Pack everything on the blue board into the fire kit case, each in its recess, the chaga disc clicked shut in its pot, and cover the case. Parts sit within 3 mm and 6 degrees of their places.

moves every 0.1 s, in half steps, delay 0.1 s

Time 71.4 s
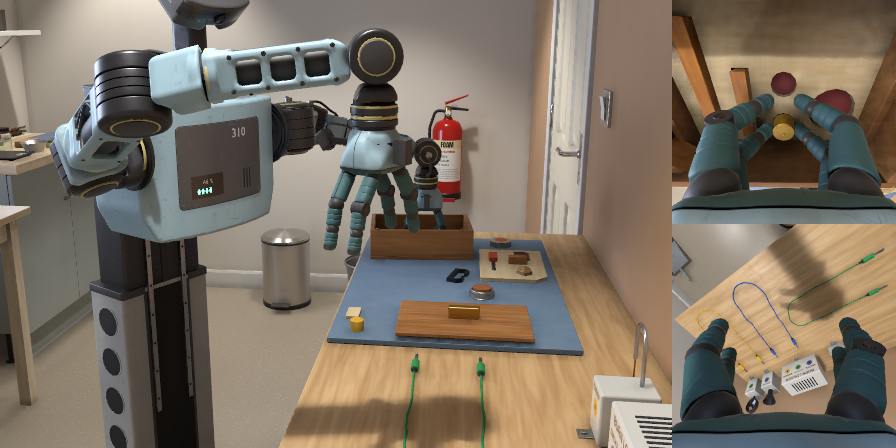C515 R512568487500600500563500578112t519434631i519566631m481566631r481434631e436524491 L554635713500600500600500493019t519518631i519482631m481481631r481518631e481559704

Li500492500m500501497r500499497
Lm500500498r500500498
Lm500499499r500501499
Lm500498500r500502500
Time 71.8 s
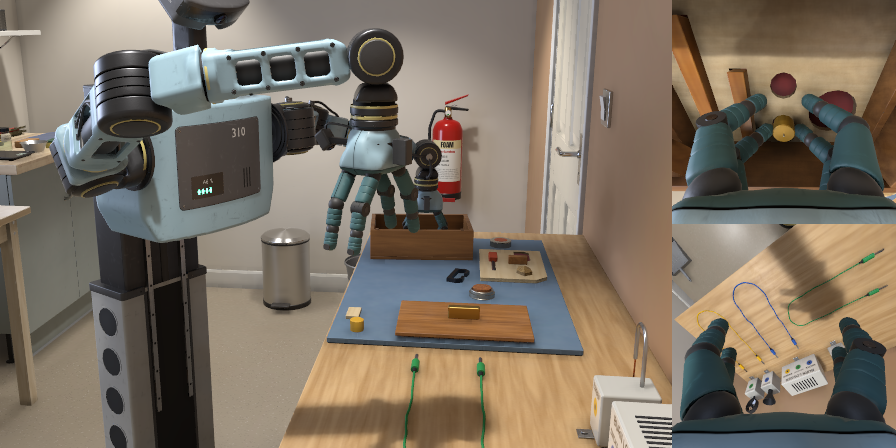C515 R511568487500600500563500578112t519434631i519566631m481566631r481434631e436524491 L555635713500600500600500493036t519526631i519474631m481480629r481520629e481559704

Lm500497500r500503500
Lm500495501r500505501
Lm500495502r500505502
hold
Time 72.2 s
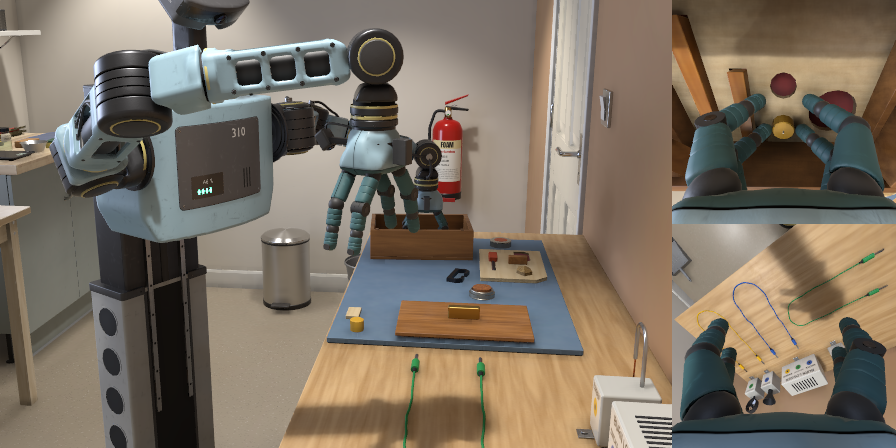C515 R511568487500600500563500578112t519434631i519566631m481566631r481434631e436524491 L555635713500600500600500493037t519527631i519473631m481477630r481523629e481559704

hold
L496484501
L496464499
L494432490e485486502
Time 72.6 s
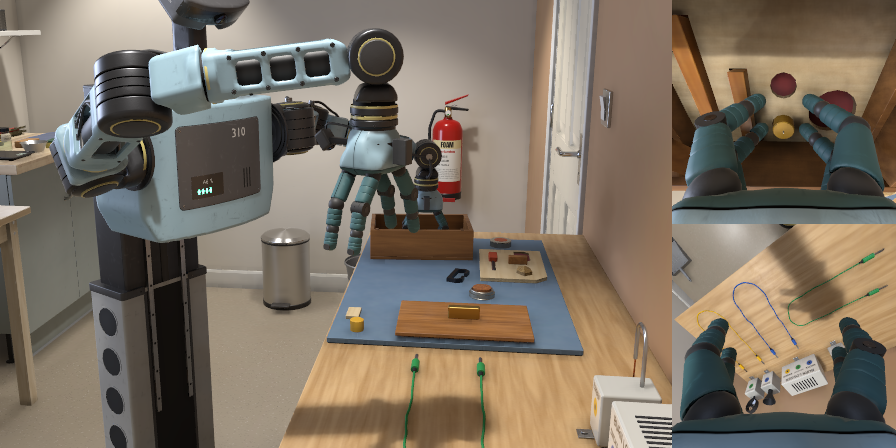C515 R512568487500600500563500578112t519434631i519566631m481566631r481434631e436524491 L555634713500600500600500493037t519527631i519473631m481474631r481526631e481559704

L491404479e477480502
L483386454500502500500e470478503
L475380428e467476502
L466396399e471484501
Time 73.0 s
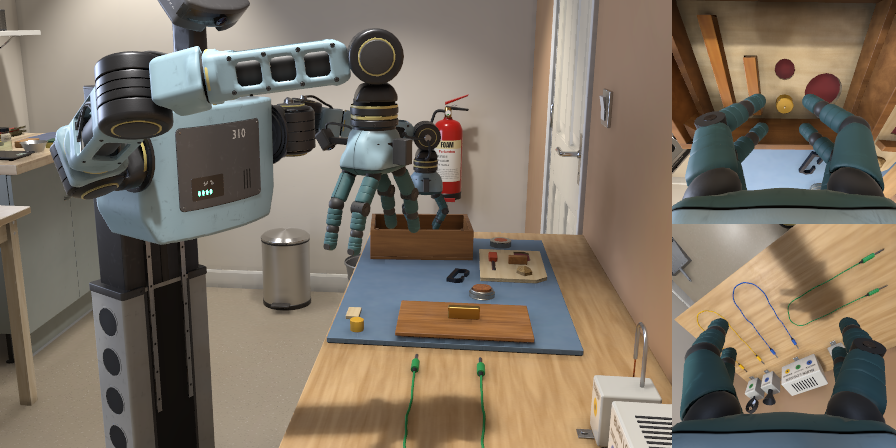C515 R512568487500600500563500578112t519434631i519566631m481566631r481434631e436525491 L553619709501600500600499493037t519527631i519473631m481474631r481526631e476555704

L459418376
L454450363
L452474356498502501500e492498500
L453490360e500504500
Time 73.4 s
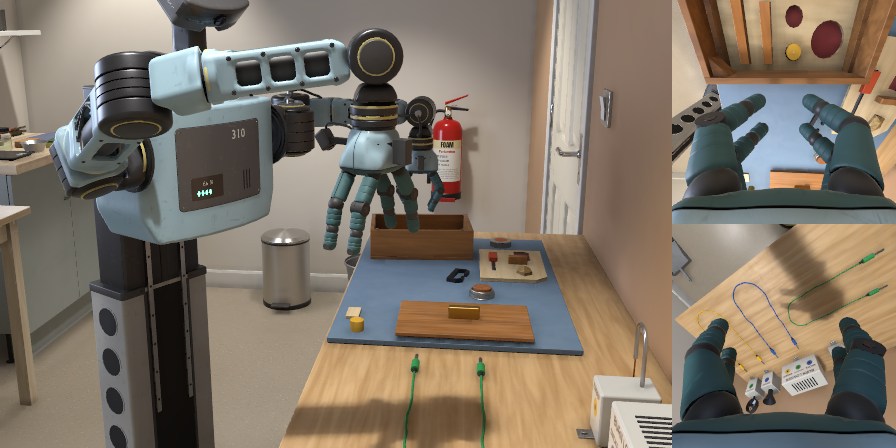C515 R511568487500600500563500578112t519434631i519566631m481566631r481434631e436524491 L547606688501600501600499492037t519527631i519473631m481474631r481526631e472553704

L458498374
L465500402
L476500432
L485500461
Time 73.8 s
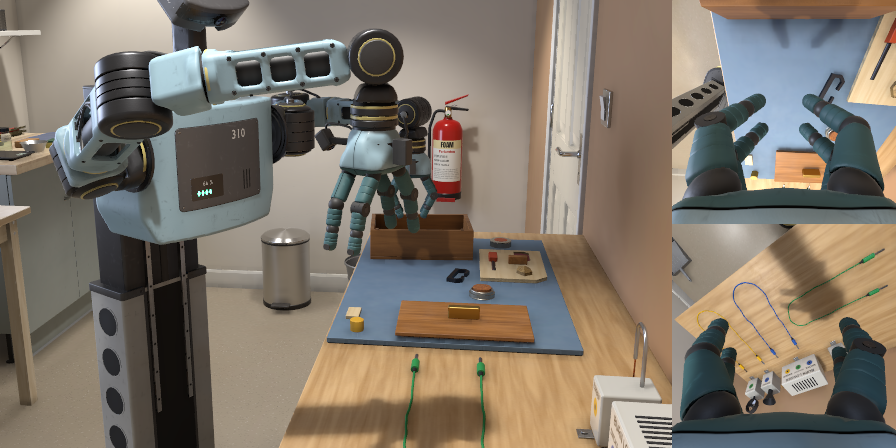C515 R511568487500600500563500578112t519434631i519566631m481566631r481434631e436524491 L541605669501600501600499492037t519527631i519473631m481474631r481526631e473553704

hold
hold
L496498499
hold
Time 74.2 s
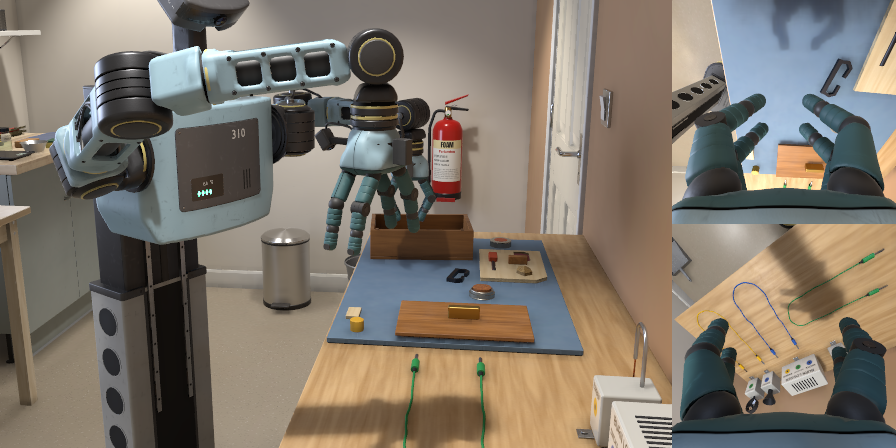C515 R511568487500600500563500578112t519434631i519566631m481566631r481434631e436524491 L540605665500600500600500492037t519527631i519473631m481474631r481526631e474553704

hold
B498503500
B493511500
B486523500
B480535500
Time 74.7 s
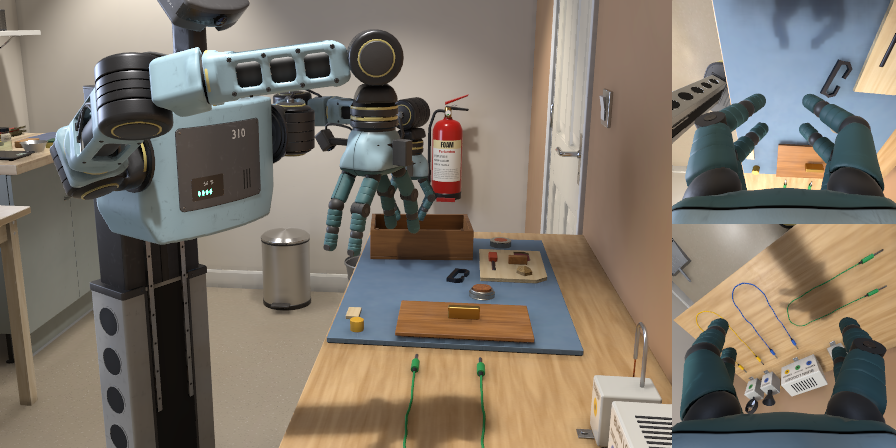C515 R512568489500600501563500578112t519434631i519566631m481566631r481434631e436524497 L540605667500600500600500492037t519527631i519473631m481474631r481526631e474553710

B475544499
B471549499
B470551500
B471550500
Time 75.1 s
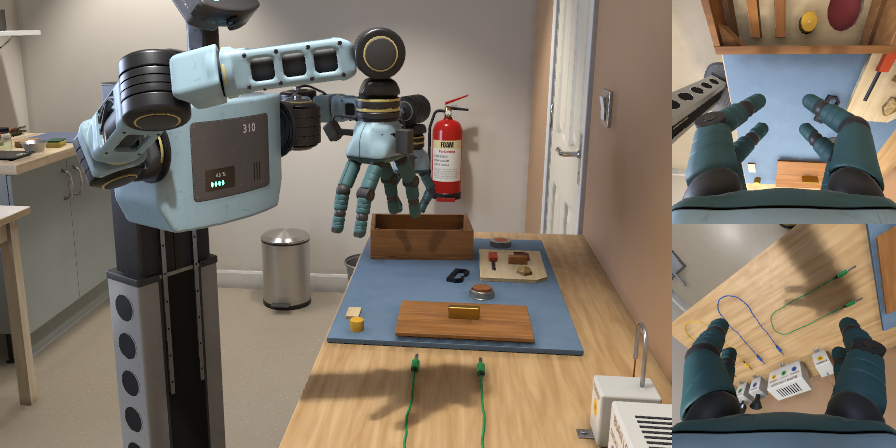C515 R515567513500600500563500578112t519434631i519566631m481566631r481434631e440524521 L544605692500600500600500491037t519527631i519473631m481474631r481526631e478553734

B473546500
B477539499
B483529500
B490517500
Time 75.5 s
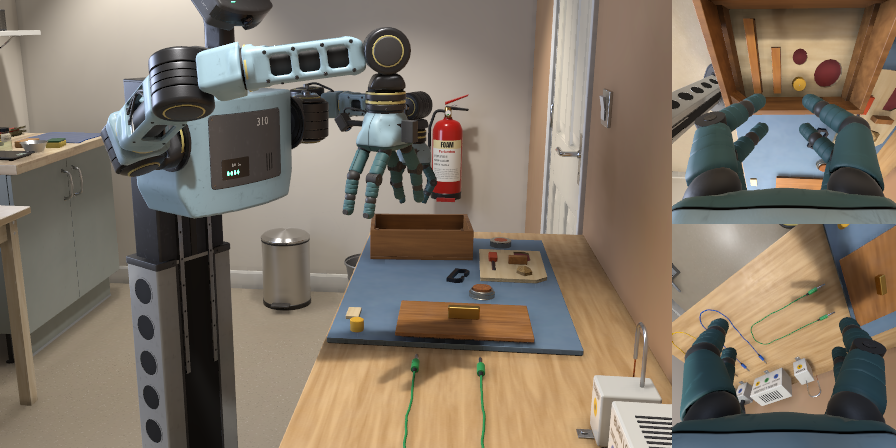C515 R518567536500600500563500578112t519434631i519566631m481566631r481434631e443524540 L547606714500600499600500491037t519527631i519473631m481474631r481526631e481553754

hold
hold
hold
hold
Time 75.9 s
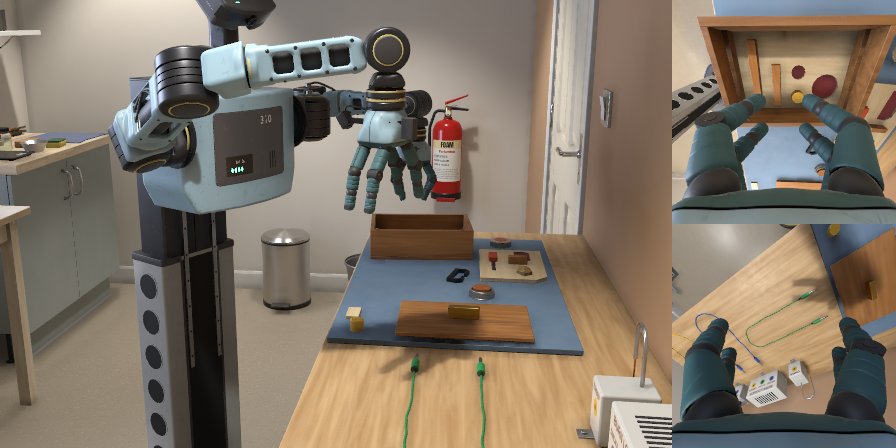C515 R518568537500600500563500578112t519434631i519566631m481566631r481434631e443524542 L547605715500600500600500491037t519527631i519473631m481474631r481526631e482553755

hold
hold
hold
hold
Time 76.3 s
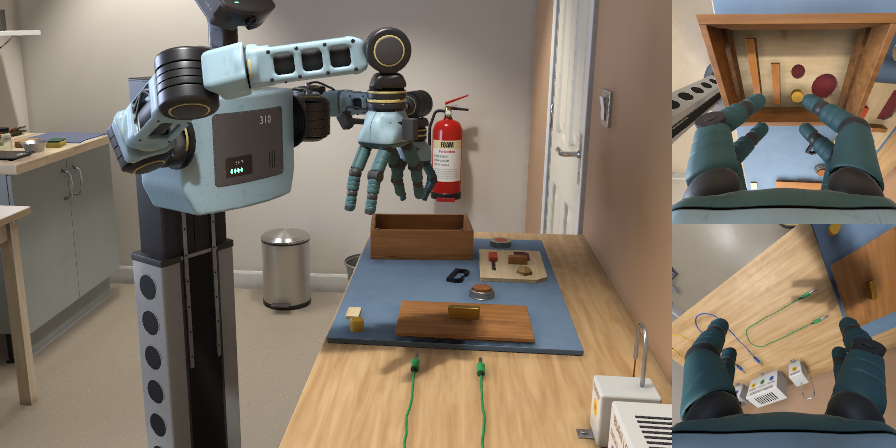C515 R519567538500600500563500578112t519434631i519566631m481566631r481434631e443524542 L547606716500600500600500491037t519527631i519473631m481474631r481526631e481553755

R485500488500502500500 L501498488m500499500r500501500
R472500481500504500500 L508498477
R459498473500506500500 L518498453
R452498469500506500500 L526498428
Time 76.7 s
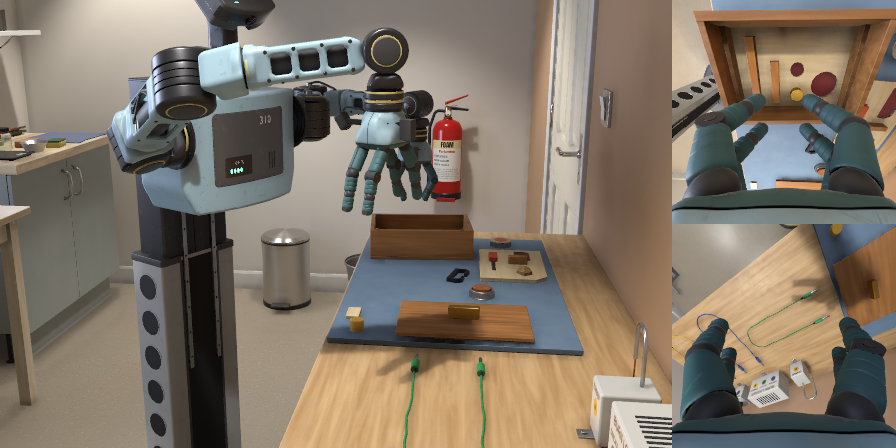C515 R516568536500600500564500577112t519434631i519566631m481566631r481434631e440524540 L548605714500600500600500491037t519527631i519473631m481473631r481527631e485553755

R445500464500506500500 L531500403500502500500
R441500463500506500500 L531500384e621504477
R436500461500508500500 L526498372
R430498460500510500500 L519498369499502498500
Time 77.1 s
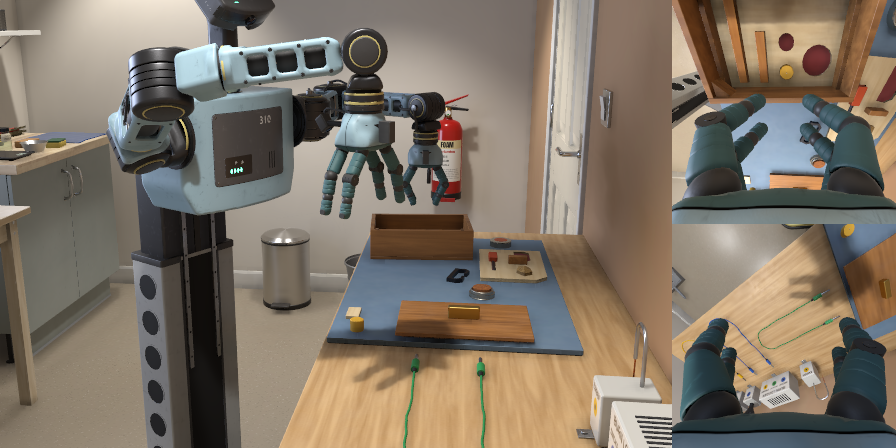C515 R508568530500600500567500575112t519434631i519566631m481566631r481434631e430524536 L554606697500600500600500491037t519527631i519473631m481473631r481527631e504552752

R423498460500510500500 L509498364
R419498461502510500500 L502498360498502500500
R416500464502510500500 L493498358498502500500
R416500466501510502500 L485500356
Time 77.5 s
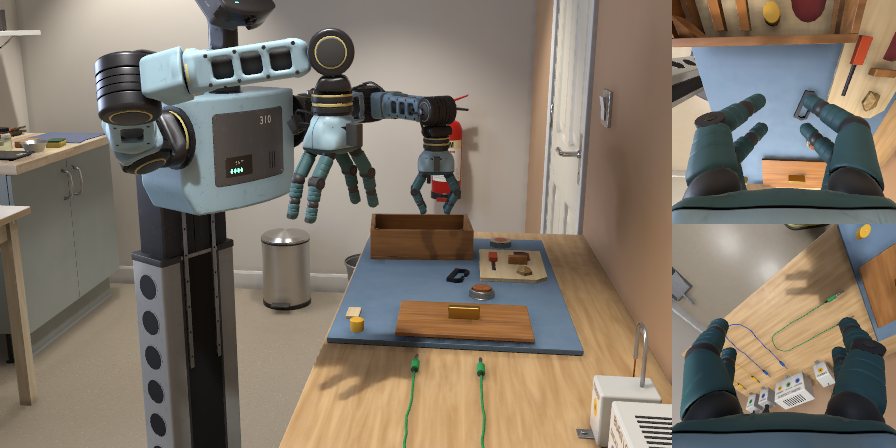C515 R495567523501600500571500571112t519434631i519566631m481566631r481434631e418526532 L556605675500600500599500490037t519527631i519473631m481473631r481527631e525553741

R413500470500512502500 L475500355498502500500
R412500474500512502500 L464500355498502500500
R411498478500512500500 L454498356498502500500e587504376
R410498479500512500500 L445498358498504500500e573500366
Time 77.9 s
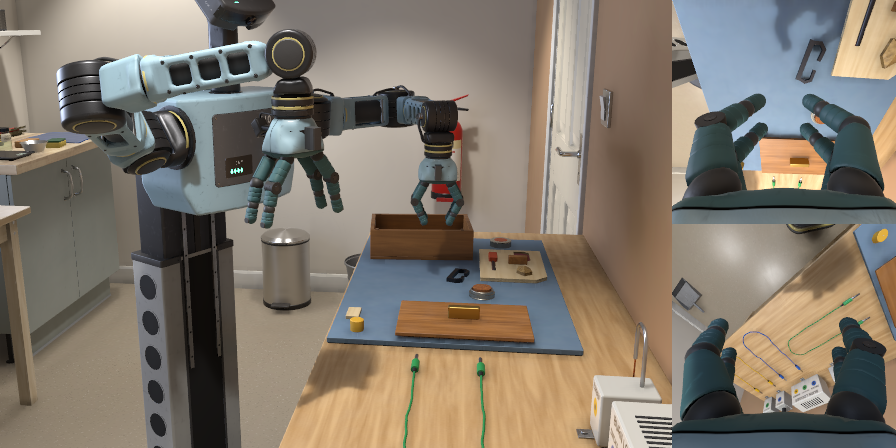C515 R481568518500600500575500566112t519434631i519566631m481566631r481434631e405529531 L552606650500600501599500488037t519527631i519473631m481473631r481527631e542555723

R411498484500510500500 L436498360
R415500487501510502500 L427502364
R418500492501510502500 L418514368498502500500
R421500495501512502500 L410528374
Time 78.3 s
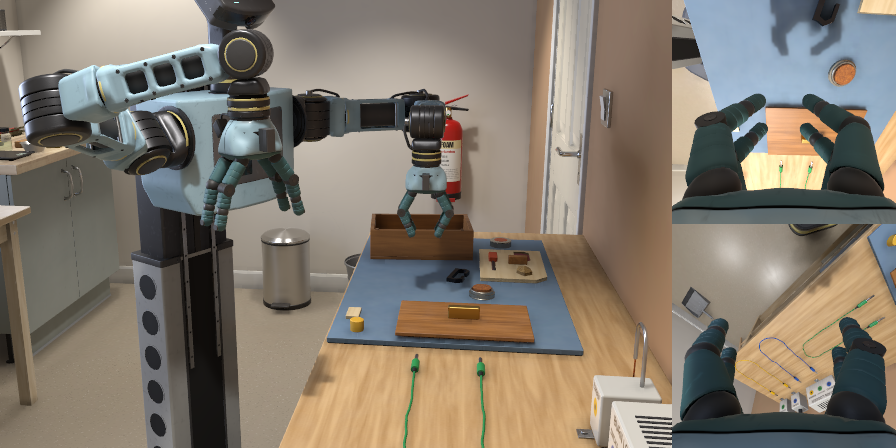C515 R466568515501600500579500561112t519434631i519566631m481566631r481434631e393534531 L542606626500600501599500487037t519527631i519473631m481473631r481527631e551555699

R426498498500510500500 L404546383
R428498500500510502500 L399562392498502500500e493526364
R433498504500510502500 L396578404e481536371
R438498507500508502500 L398588414e472538382
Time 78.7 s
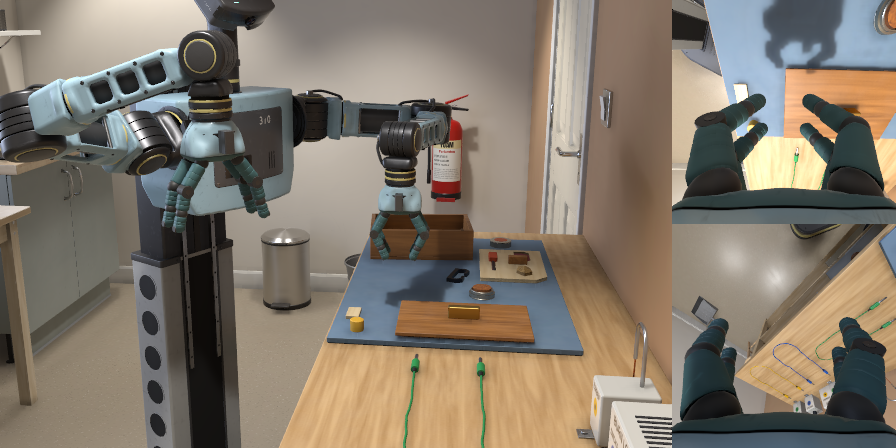C515 R454568514500600500583500556112t519434631i519566631m481566631r481434631e383540533 L526614606500600501599500486037t519527631i519473631m481473631r481527631e551559675

R444498509502508500500 L408588431498502501500
R451498508502508500500 L426580448
R456498510 L452560469
R465500510500506502500 L474542487
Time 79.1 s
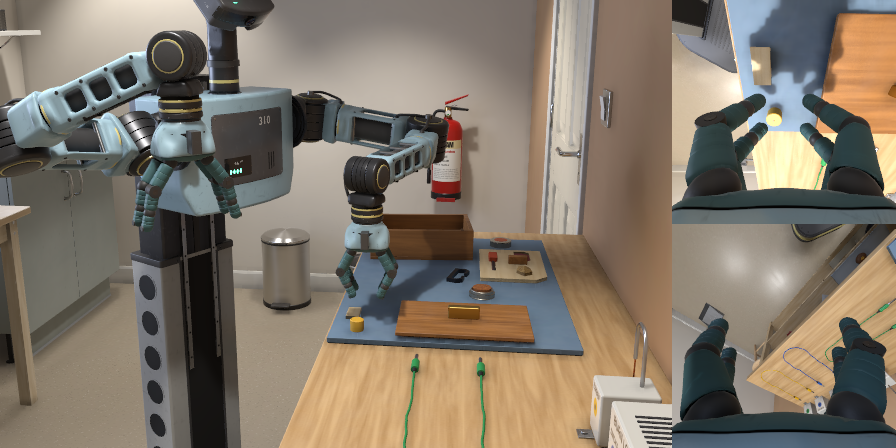C515 R444568515501600500586499552112t519434631i519566631m481566631r481434631e377545535 L511628594500600501599500485037t519527631i519473631m481473631r481527631e546566660

R477498509 L490522498
R488498507 L498510501
hold
hold
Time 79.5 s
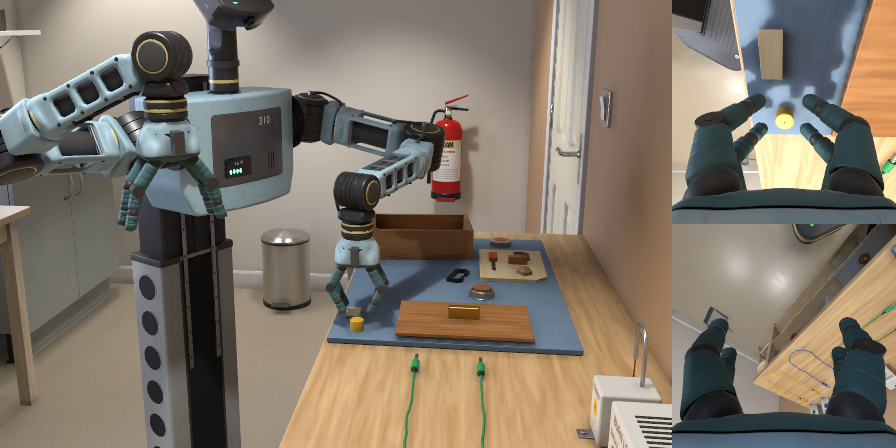C515 R441568516500600500587500550112t519434631i519566631m481566631r481434631e375547536 L509632593500600501599500485037t519527631i519473631m481473631r481527631e545567659

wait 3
L501500504
L502500507
hold
hold
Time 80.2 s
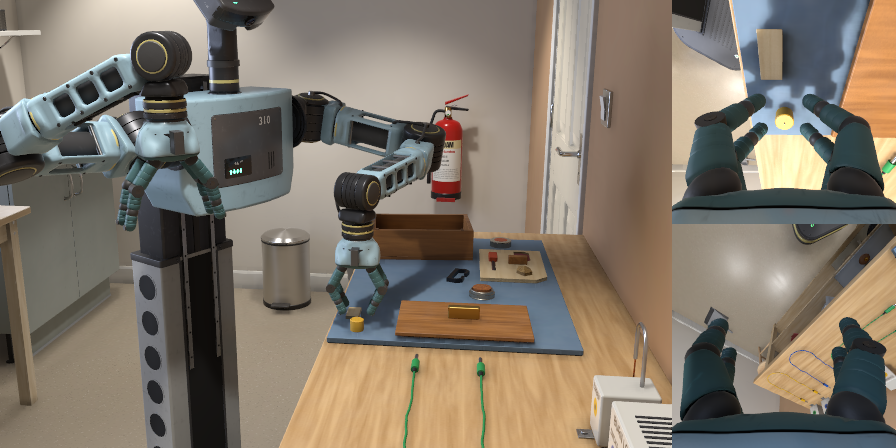C515 R440568516500600500587500550112t519434631i519566631m481566631r481434631e375547536 L509632593500600500599500485037t519527631i519473631m481473631r481527631e546567660

hold
hold
L500510498
L501520494
L501528496
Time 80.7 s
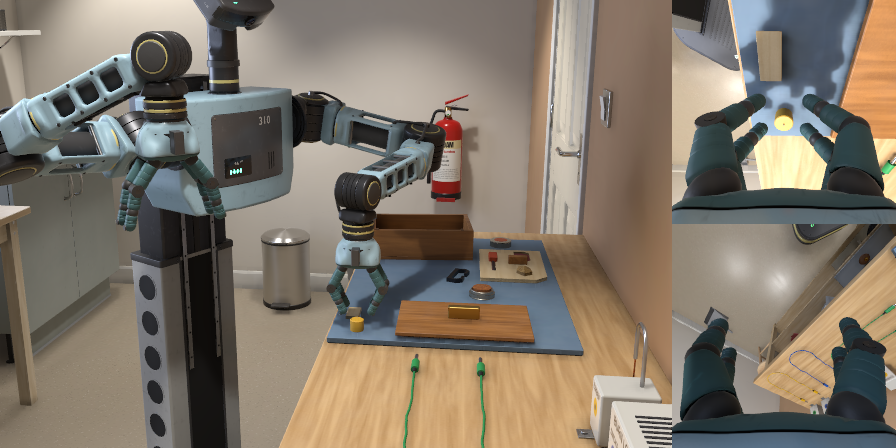C515 R440568516500600500587500550112t519434631i519566631m481566631r481434631e375547536 L509633593500600500599500485037t519527631i519473631m481473631r481527631e545568659

L500526498
L501522502498500500500
L500516502
hold
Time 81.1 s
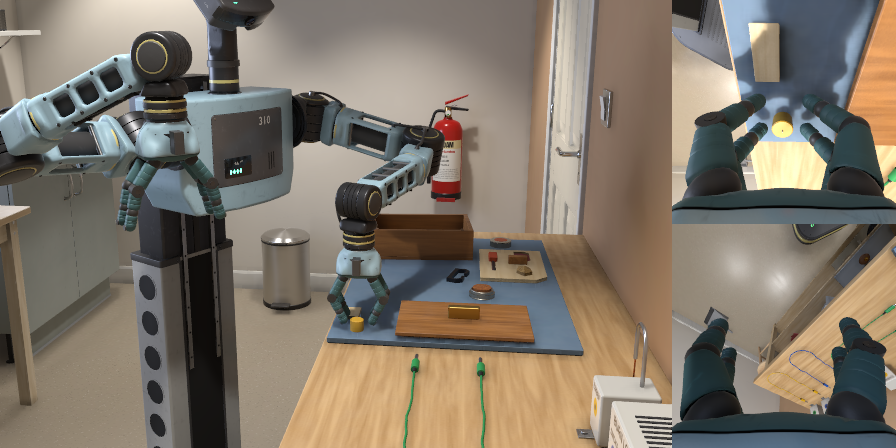C515 R440568516500600500587500550112t519434631i519566631m481566631r481434631e375547536 L510638592500600500599500485037t519527631i519473631m481473631r481527631e545570659

hold
hold
Lt500495500i500505500m500505500r500495500
hold
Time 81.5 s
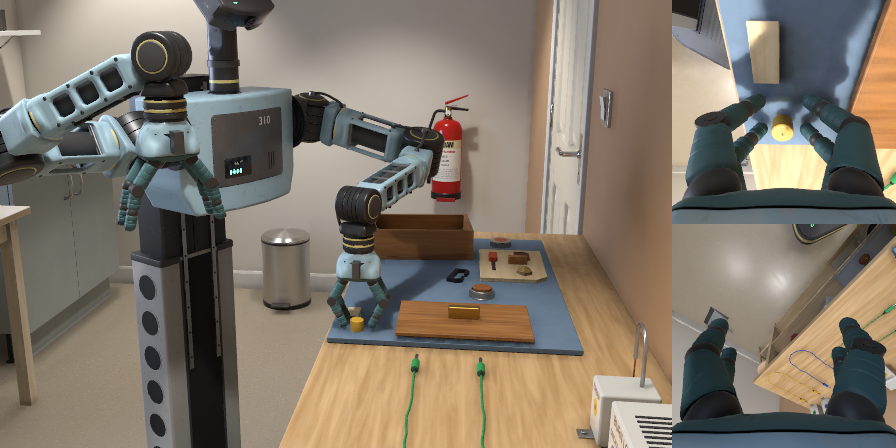C515 R440568516500600500587500550112t519434631i519566631m481566631r481434631e375547536 L510638592500600500599500485036t519526631i519474631m481473631r481526631e545570659

Lt500495500i500505500m500505500
Lt500495500i500505500m500505500r500495500
Lt500496500i500505500m500505500r500495500
Lt500498499i500503499m500503499r500498499
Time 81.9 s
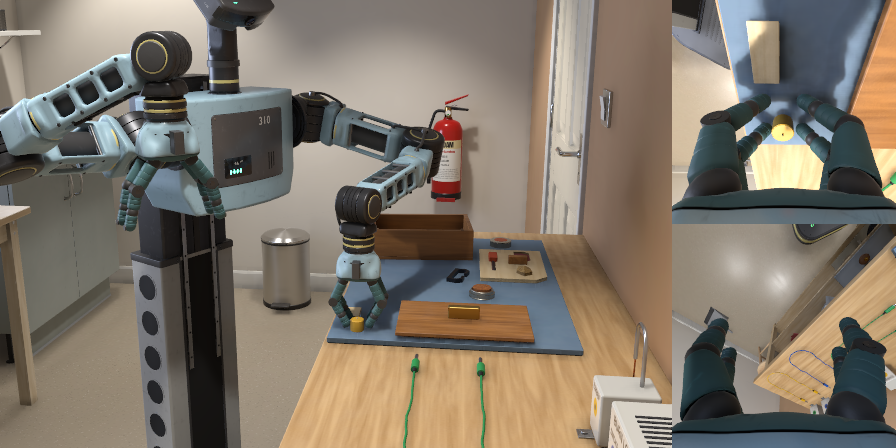C515 R440568516500600500587500550112t519434631i519566631m481566631r481434631e375547536 L510638592500600500599500485023t519519631i519480631m481480631r481520631e545570659

Lt500495498i500508497m500508497r500492498
Lt500492497i500513495m500513495r500487495
Lt500491497i500514495m500516495r500485495
Lt500493498m500515495r500485495
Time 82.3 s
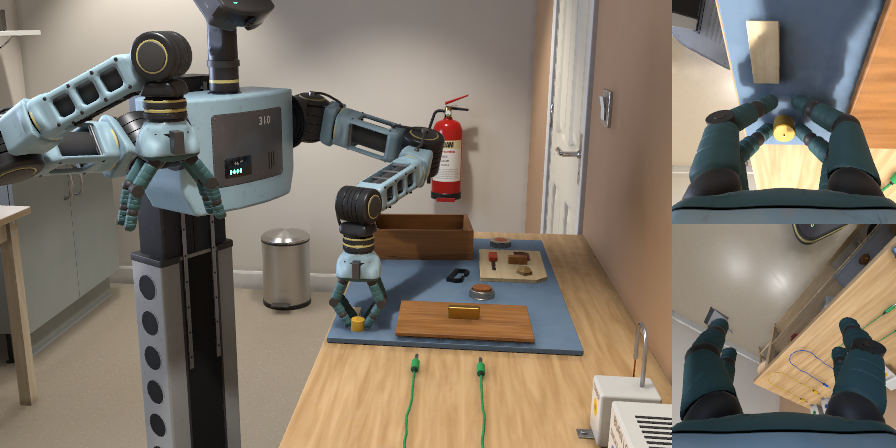C515 R440568516500600500587500550112t519434631i519566631m481566631r481434631e375547536 L510638592500600500599500485004t519512628i519491627m481482630r481519630e545570659

Lt500506503i500491504m500500501r500499501
Lm500500501
hold
Lm500502500r500497500
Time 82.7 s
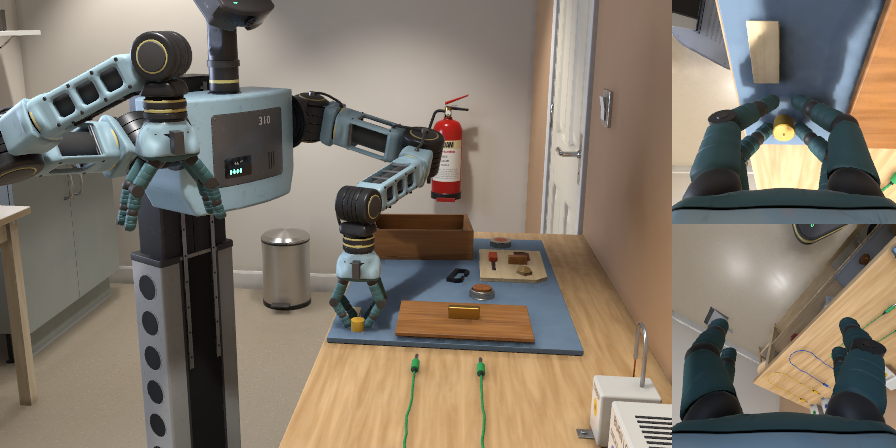C515 R440568516500600500587500550112t519434631i519566631m481566631r481434631e375547536 L510638592500600500599500485016t519517631i519484631m481480632r481520632e545570659

Lt500501500
L501492504m500503500
L501476504m500503499r500496499
L508448508m500504499
